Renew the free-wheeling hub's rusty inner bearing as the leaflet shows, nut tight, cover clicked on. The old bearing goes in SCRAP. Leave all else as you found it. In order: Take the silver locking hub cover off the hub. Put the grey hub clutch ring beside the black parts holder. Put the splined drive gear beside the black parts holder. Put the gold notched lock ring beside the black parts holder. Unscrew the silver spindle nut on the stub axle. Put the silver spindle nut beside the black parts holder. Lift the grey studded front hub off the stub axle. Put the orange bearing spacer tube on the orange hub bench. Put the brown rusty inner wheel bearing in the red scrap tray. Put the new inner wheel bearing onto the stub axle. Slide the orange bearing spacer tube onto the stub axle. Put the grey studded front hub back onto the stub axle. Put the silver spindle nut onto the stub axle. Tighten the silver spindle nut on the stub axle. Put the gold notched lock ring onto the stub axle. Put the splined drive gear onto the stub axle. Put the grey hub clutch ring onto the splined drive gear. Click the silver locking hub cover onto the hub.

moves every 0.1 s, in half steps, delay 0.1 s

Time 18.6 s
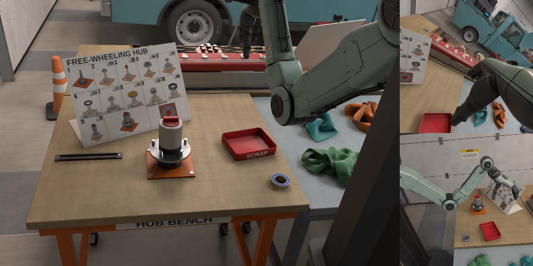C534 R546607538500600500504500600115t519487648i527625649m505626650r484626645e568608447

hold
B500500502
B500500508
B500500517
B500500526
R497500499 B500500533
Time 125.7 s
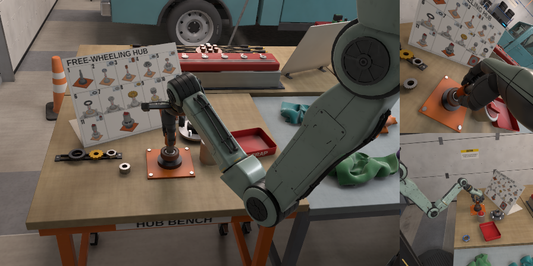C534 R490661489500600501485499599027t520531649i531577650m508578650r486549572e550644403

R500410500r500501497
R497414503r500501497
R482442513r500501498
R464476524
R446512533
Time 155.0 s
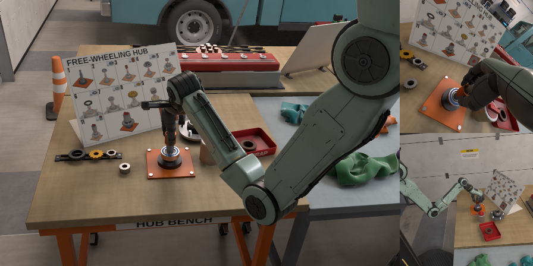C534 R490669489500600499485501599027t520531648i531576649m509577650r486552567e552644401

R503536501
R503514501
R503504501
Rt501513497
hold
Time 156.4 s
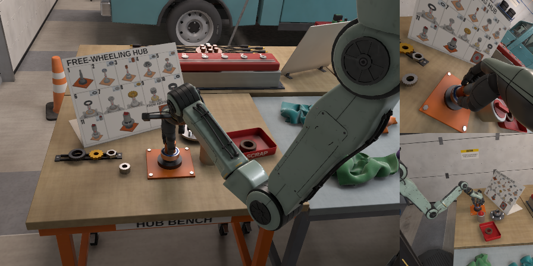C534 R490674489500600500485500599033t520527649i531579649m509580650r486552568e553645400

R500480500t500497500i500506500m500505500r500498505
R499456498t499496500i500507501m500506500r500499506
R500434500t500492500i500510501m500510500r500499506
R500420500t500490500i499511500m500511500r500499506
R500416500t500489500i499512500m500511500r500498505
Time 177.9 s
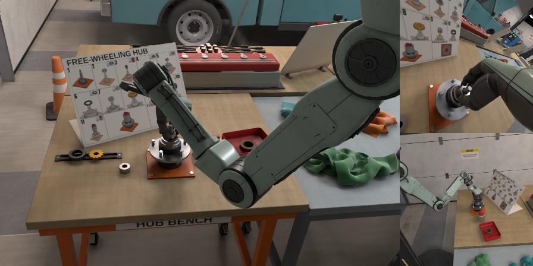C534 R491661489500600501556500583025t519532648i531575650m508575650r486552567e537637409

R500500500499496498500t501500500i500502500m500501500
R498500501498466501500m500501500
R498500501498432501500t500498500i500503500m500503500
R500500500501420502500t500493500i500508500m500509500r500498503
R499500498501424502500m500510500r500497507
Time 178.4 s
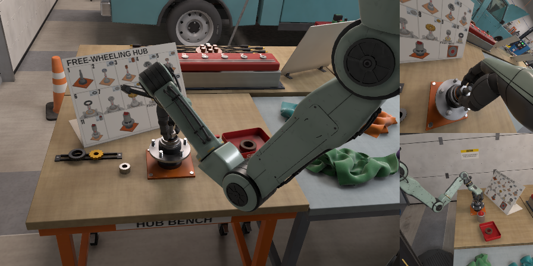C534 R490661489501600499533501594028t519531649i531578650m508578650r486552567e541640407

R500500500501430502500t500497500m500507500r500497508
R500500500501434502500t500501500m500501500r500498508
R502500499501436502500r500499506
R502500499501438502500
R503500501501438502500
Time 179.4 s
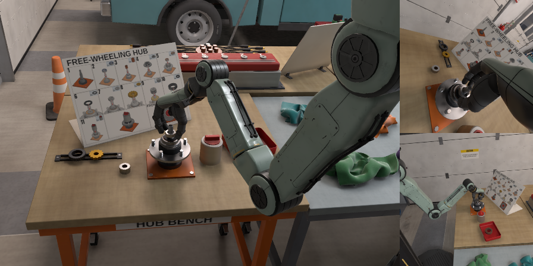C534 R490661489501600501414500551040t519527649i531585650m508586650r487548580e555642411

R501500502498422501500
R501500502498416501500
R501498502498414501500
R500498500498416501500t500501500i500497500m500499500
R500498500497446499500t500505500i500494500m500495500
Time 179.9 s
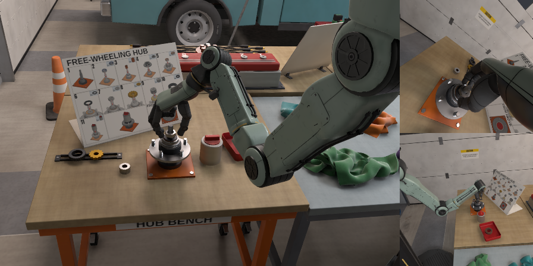C534 R490661489500600501403500476040t519527649i531585650m508586650r487548580e550633429

Ri500494500
Rt500504500i500494500m500495500
Rt500504500i499498500m500495500
Rt500504500m500495500
Rt500504500m500499500
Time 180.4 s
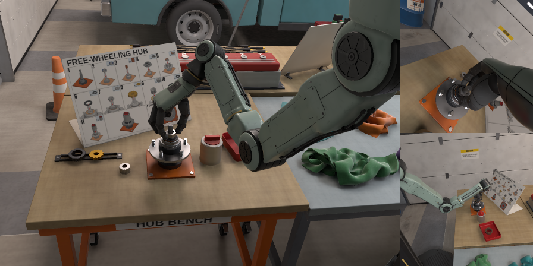C534 R490661489500600500408500461028t519532649i531580651m508579650r487548580e549631431

R501500502500506500500t500501500i500496499m500498499
R500502500500536500500t501507498i500492498m500495498r500500498
R500502500500570500500t501513496i499490497m500492497r500500496
R502500499500584500500t502516495i499490497m500492497
R501500497501584502500t503516496r500500496
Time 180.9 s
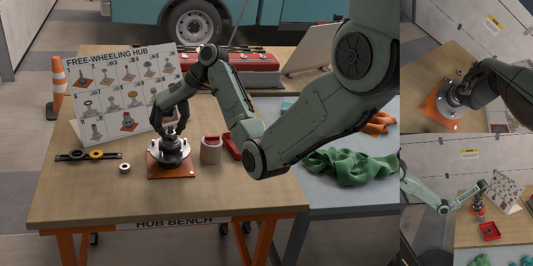C534 R490661489501600500400501496023t518535648i531577650m508576649r487548577e553637421

R499498498503580501500r500500497
R499498498502576499500r500500497
R497498497500572500500t504515496r500501497
R497498497502568499500
R497498499502564499500t505515496i498491498r500501497
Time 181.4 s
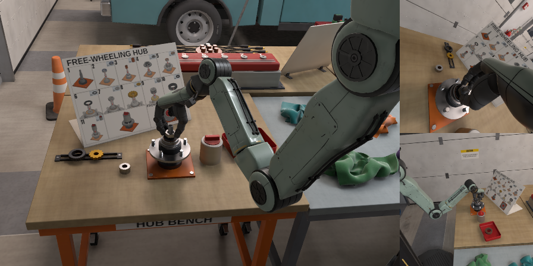C534 R491661489500600499419500559022t517535648i532577650m508575649r487548573e555643409

R497498499502562499500
R497498499502562499500r500501497
R496498500500560500500
R496498500500562500500
R496498500502564499500t506516496m499495499r500502499
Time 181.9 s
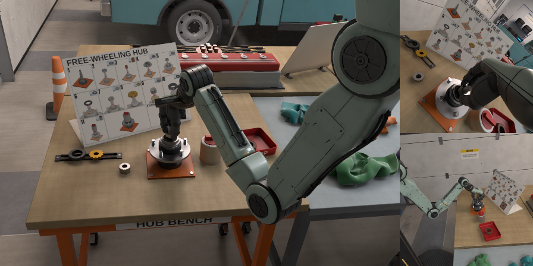C534 R491661489500600499473501596022t518535648i531577650m508575649r487550568e551644403

R496498500502568499500
R496498501499572498500
R497500503499576498500
R497498503499578498500t505514497i498492498m500497499
R497498503499556498500t502506498i499497499m500499499
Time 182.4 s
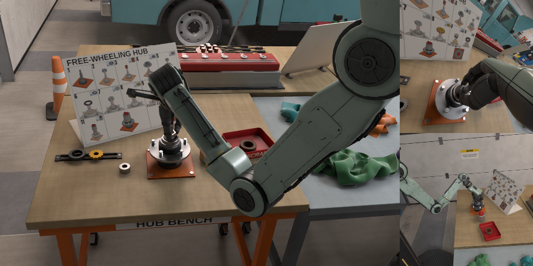C534 R491661489499600500540500592022t519534648i531577650m507574649r487552567e539639408

R497498503501524497500t500501500i500501500m500501500
R499498503500508500500t501500500
Rt501500500i501502500m500501500
R498500501500474500500t501500500m500502500
R498500501500436500500t501499500i500503500m500503500
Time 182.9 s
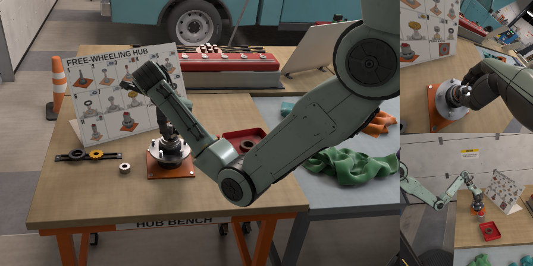C534 R491661489500600500557500582025t517532649i531578650m507575649r487552567e537637409

R500500500500422500500t501495500i500507500m500508500r500499502
R500500500500424500500t501493500i499507500m501510500r500497507
R499500498501428502500t501495500i499504500m501508500r500497508
R499500498501432502500t501499500m501502501r500498508
R500500500501436502500r500499505
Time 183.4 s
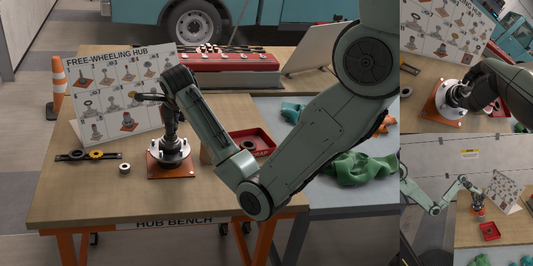C534 R490661489500600500487500599041t519526649i531585650m508587649r487549575e551644403

R500502500501438502500r500500504
R502502499500438500500m500499500
R503502501500438500500
R501500502498438501500
R500500500498436501500
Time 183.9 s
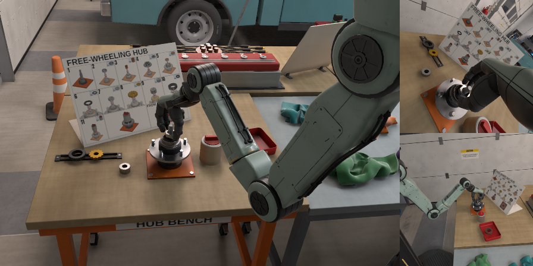C534 R490661489501600501433500574039t519527649i530585650m508585650r487549579e555644406

R500500500498432501500
R500500500498428501500
R501500502498422501500
R501502502498416501500
R500500500497414499500
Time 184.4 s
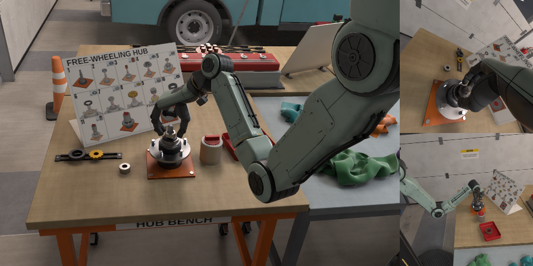C534 R490661489500600501401500512039t519527649i530585650m508585650r487549579e553638421

R500500500497412499500t500501500i500499500m500499500
R500498500498438501500t500504500i500495500m500495500
Rt500505500i500494500m500494500
R501498497497498499500t500505500i500494500m500494500
Rt500504500i500494500m500494500
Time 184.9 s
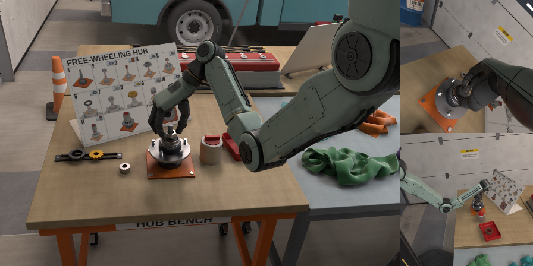C534 R490661489499600501408500461031t519531649i531581650m508580650r487549579e549631431

Rt500504500i500499500m500494500
R501502502t500500499i500498499m500498499
R501502502500502500500t500506498i499495498m500497498r500500499
R503502501500528500500t501512497i499492498m499494497r500500496
R503500501500564500500t501516496i499490498m499492497
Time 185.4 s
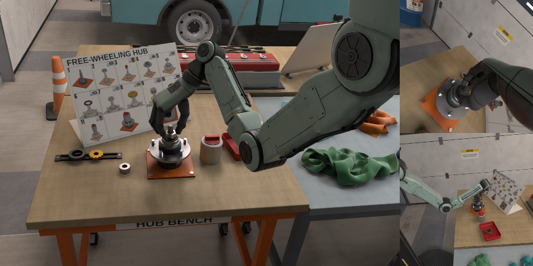C534 R490661489500600500407500464026t520533648i531578650m508577650r487549579e550633429

R500500500500582500500r500500496
R500500500500586500500m500492497r500500497
R500500500502582499500r500500497
R500500500502576499500r500501497
R501500502502572499500r500501497
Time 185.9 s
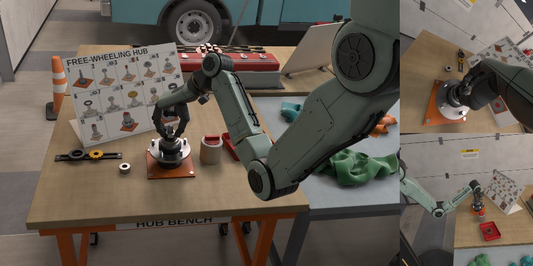C534 R490661489500600500405500532023t520534648i531576650m508577650r487549574e555641415

R501500502502566499500
R500500500500564500500r500501497
R500500500500562500500
R500500500502560499500
R500500500502560499500r500501498
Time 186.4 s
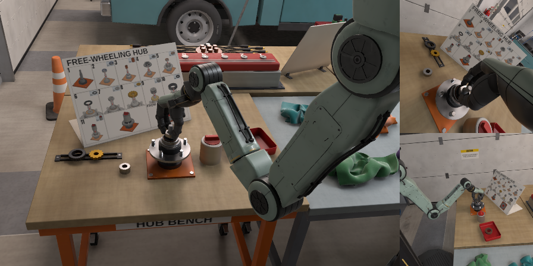C534 R490661489500600499445500583023t520534648i531576650m508577650r487551569e554644404

R501500502500562500500
R501500502500562500500
R500500500499566498500
R498500501499570498500
R501500502499574498500
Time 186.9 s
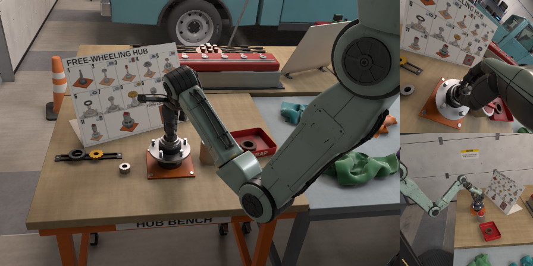C534 R490661489499600500509500600023t520534648i531576650m508576650r487551567e545642404

R500500500499578498500i498493498
R500498500499560498500t501507499i499497499m500497499
R500498500499528498500t501500500i501500500m500500501
R500498500500510500500t500499500i500501500m500501500
R500500500500504500500i500501500
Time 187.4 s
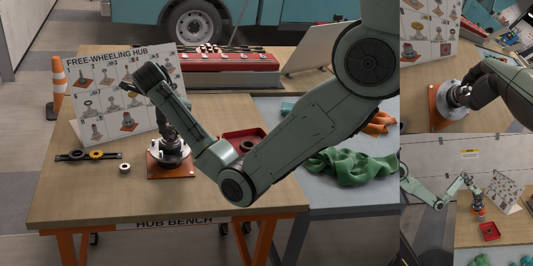C534 R490661489500600500556500583026t519532648i532577650m508577650r487551567e537637409

R500500500500480500500t500499500i499501500m500501499
R500500500500442500500i500502500m500502500
R502500499500424500500t500495500i500506500m500506500r500499501
R502500499500422500500t500493500i500507500m500507500r500498506
R502500499500426500500t500493500m500505500
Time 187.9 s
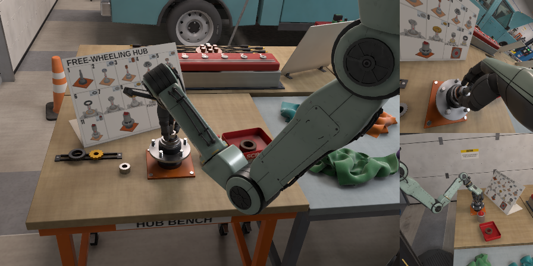C534 R490661489500600500518500598034t519529649i531581650m508582650r487551568e546642404

R501500502501430502500t500498500r500499506
R501500502501434502500t500502500r500499507
R502500499501436502500r500499506
R500500500501438502500
R500500500499438503500r500500502
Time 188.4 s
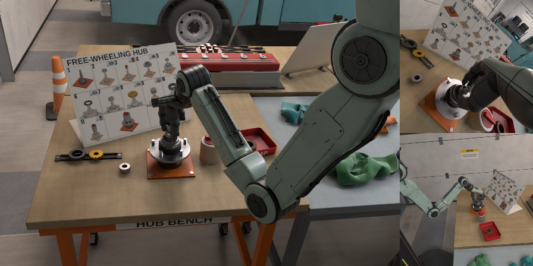C534 R491661489501600500454500589039t519527649i531585650m508585650r487548578e554644404

R500500500498438501500
R500500500500436500500
R500500500498432501500
R503500501498428501500
R501500502498424501500
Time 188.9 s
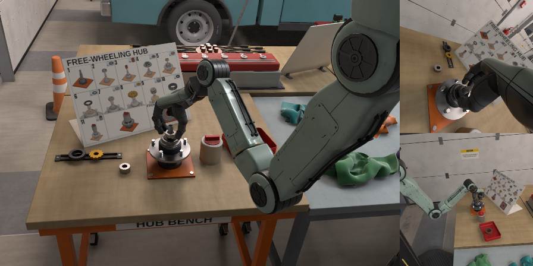C534 R490661489501600500410501545039t519527649i531585650m508585650r487548580e555641413

R500500500498418501500
R500500500498414501500
R500500500498412501500
R501498502498432501500t500503500i500495500m500496500
R501498502498470501500t500505500i500494500m500495500
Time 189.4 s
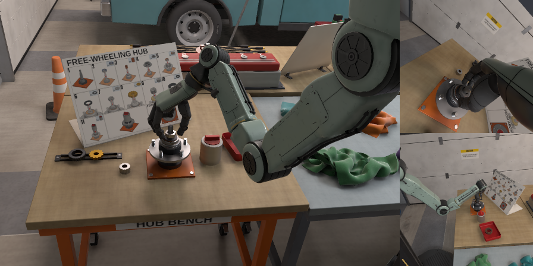C534 R490661489500600501404500474039t519527649i531585650m508585650r487548580e551634428

Ri500494500m500495500
Rt500504500i500494500m500495500
Rt500504500i500494500m500495500
Rt500501500i500496500m500495500
Rt500499500i499499499m500498500
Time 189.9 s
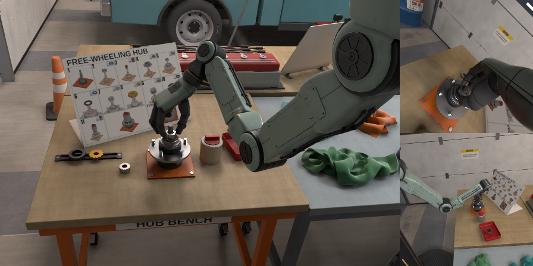C534 R491661489500600500408500461027t519532649i531577651m508578650r487548580e549631431

R500500500499522498500t501506499i499495499m500498499r500500499
R502500499499558498500t501513497i498492498m500496498r500500496
R502500499500580500500t502518495i498489497m500494497
R501500497503586501500r500500496
R499500498503582501500t503517496i499488497m500493498r500500497
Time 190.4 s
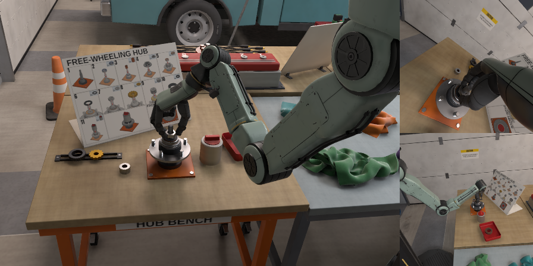C534 R491661489500600499400500506023t518534648i531576651m508576649r487549576e554639419

R499500498500576500500r500500497
R500500500500574500500r500500497
R497500499502568499500m499493497r500501497
R497500497502564499500
R497500499502562499500r500501497
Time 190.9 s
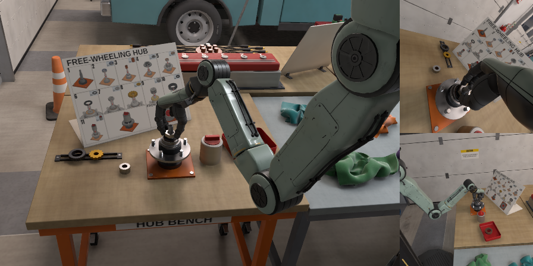C534 R491661489500600499424500565023t518533649i532575651m508575650r487549572e555643408

R497500499502562499500
R497500499502562499500
R497500499499560498500t505518495m500495498r500501498
R497500499499562498500
R496500500499566498500
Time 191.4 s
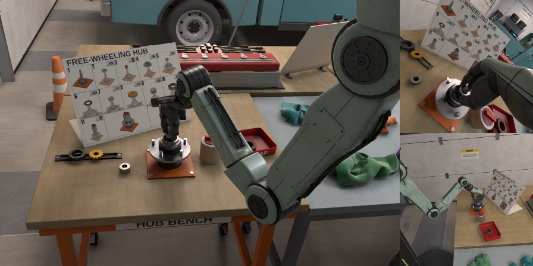C534 R491661489499600500474500597023t518533649i532575651m508574649r487550569e552644403

R496500500499570498500
R496500501501574497500
R496500501501578497500
R496498501500566500500t502510498i498494498m500497499r500501500
R497498503499536498500t500501500i500499500m500499500r500501500
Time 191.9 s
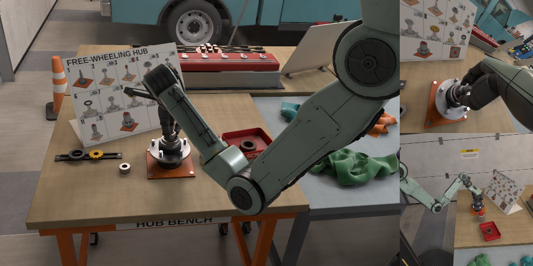C534 R491661489500600500547500588023t519533648i532575651m508574649r487551568e538638408

R497498503499514498500t501500500i500501500m500501500r500499500
Rt501500500r500499500
R498500501500486500500i500502500m500501500
R498500501500450500500t501500500i500502500m500501500
R500502500499426498500t501497500i500505500m500505500
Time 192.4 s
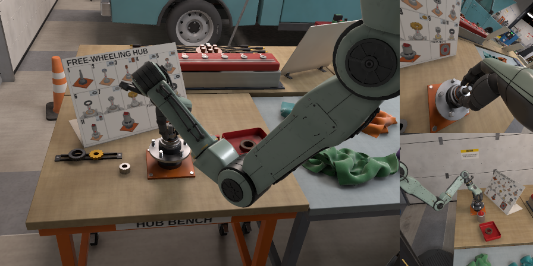C534 R490661489500600500548500587027t518530649i532577651m508576650r487550568e540639407

R502500499500422500500t501493499i500509499m500510499r500499505
R500500500501426502500i499508499m500511499r500499506
R500500500501430502500t501498500i499504499m500506500r500499506
R500500500500434500500t501502501i499501500m500501501r500499507
R500500500498438501500m500498501r500499506
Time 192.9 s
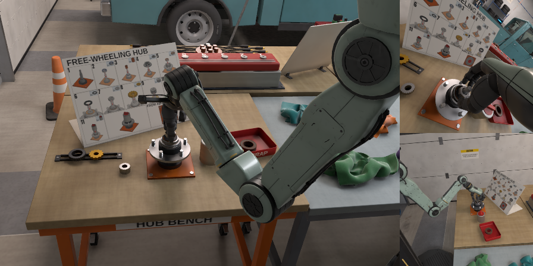C534 R490661489501600500479500598043t519525648i531586650m508587649r487549574e552644403

R500500500499438503500t500502500
R502502499501438502500r500500502
R502502499500438500500
R500500500498438501500
R500500500498434501500
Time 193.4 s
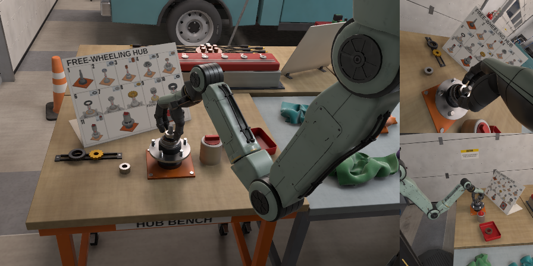C534 R491661489501600501427500568039t519527649i531586650m508585650r487548579e555643407

R501502502498428501500
R501502502498424501500
R500500500498420501500
R500500500497416499500
R500500500497412499500
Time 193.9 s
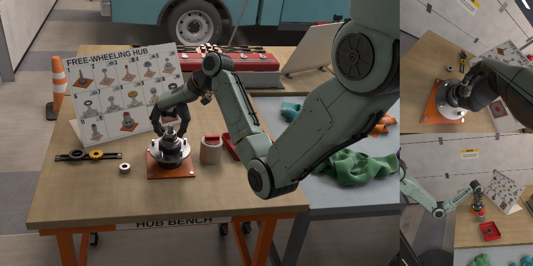C534 R490661489500600501400500502039t519527649i531586650m508585650r487548579e553637423

R500498500497424499500t500502500i500497500m500497500
R501498502497462499500t500505500i500495500m500495500
R502498499i500495500
Rt500504500i500495500m500495500
Rt500504500i500495500m500495500
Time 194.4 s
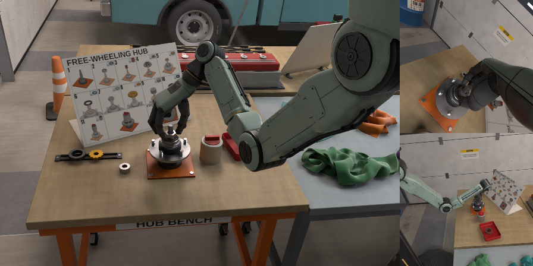C534 R491661489500600500408500461030t520532649i531581650m508581650r487548579e549631431

Rt500504500i500499500m501500500
Rt500504500
R500502500500516500500t500504499i500496499m500497499
R500502500500550500500t501510497i499492498m499492498r500500497
R500500500500578500500t501515495i499490497m499490496r500500496
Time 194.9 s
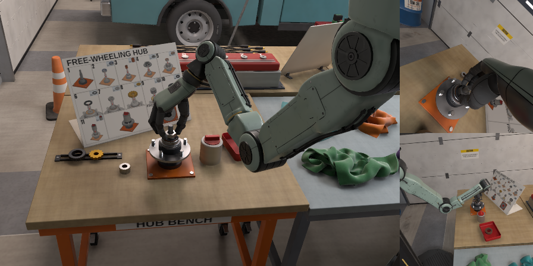C534 R490661489500600500404500471026t519534649i531579650m508579650r487548579e551634427

R499500498500586500500t503515496m500493498
R499500496501582502500t503515496i498490498r500500497
R499498496503578501500r500500497
R497498499502574499500r500500497
R497500499502570499500t505516496r500501497
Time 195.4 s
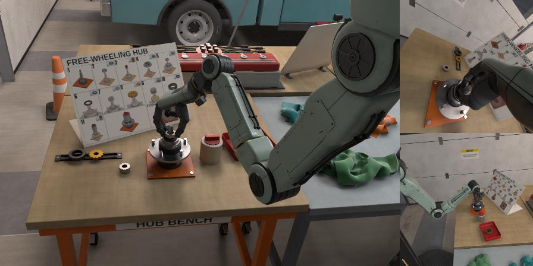C534 R491661489500600500412500547022t518535648i531577650m508575649r487548574e555642410

R497500499502566499500r500501497
R497500499500562500500
R497500499500562500500r500501497
R497498499502562499500
R496498500502562499500
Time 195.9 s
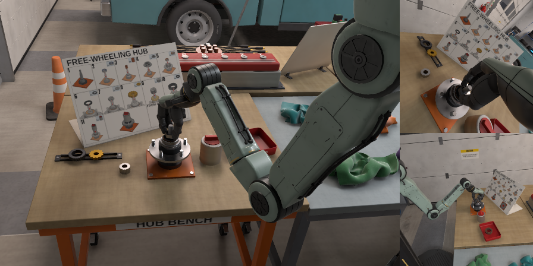C534 R491661489500600499455500590022t518535648i531577650m508575649r487550569e553644403

R496500500502562499500i499491497r500502498
R496500501499564498500
R496498501499570498500
R496498501501574497500
R497498503502578499500
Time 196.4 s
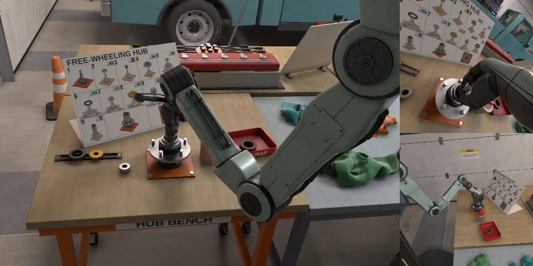C534 R491661489500600500517500598022t518535648i531577650m508575649r487552567e544641405

R497498503500572500500t504511498i499494499m500497499
R497498503499542498500t501503500i500499500m500499500
R497498503499516498500t501500500i500501500m500501500
R499498503500506500500t501500500
R499500503500494500500t501500500i500502500m500501500
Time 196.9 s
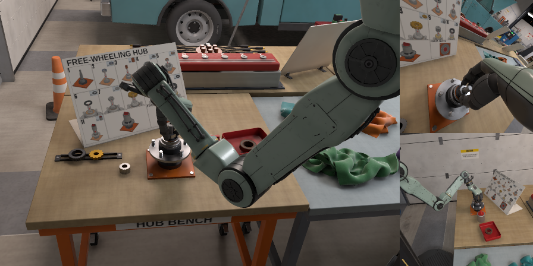C534 R491661489500600500557500582025t517533649i531577650m508576650r487552567e537637409

R499500503500458500500t501500500i500502500m500502500
R498500501500428500500t501497499i500504500m500504500
R500500500500422500500t502494499i500507500m500509500r500498505
R500500500500426500500t502493499m500509500r500497508
R499500498501430502500t501497500m500506500r500497509
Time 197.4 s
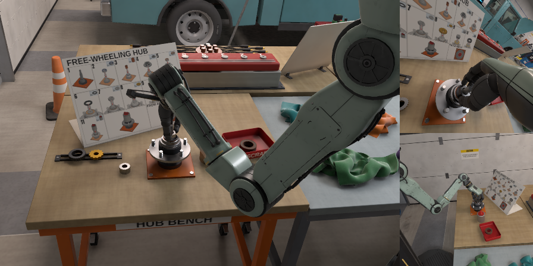C534 R491661489501600499509500600036t519528648i531583650m508583650r487551569e547643404

R499500498501432502500m500501500r500499507
R500500500501436502500i499500500r500499505
R500500500501438502500
R502502499500438500500
R503502501498438501500r500500501
